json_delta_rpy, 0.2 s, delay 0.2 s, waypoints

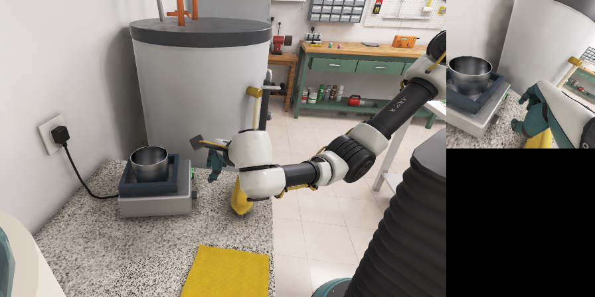R 504 -474 118, 15 -33 -93, -50 -84 22, 22, tips 15 21 124, 15 72 126, 6 44 74, -10 40 66, -21 39 59. Camera 815 -16 532, -52 -67 -53, -80 60 2

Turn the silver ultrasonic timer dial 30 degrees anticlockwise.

{"done": true}
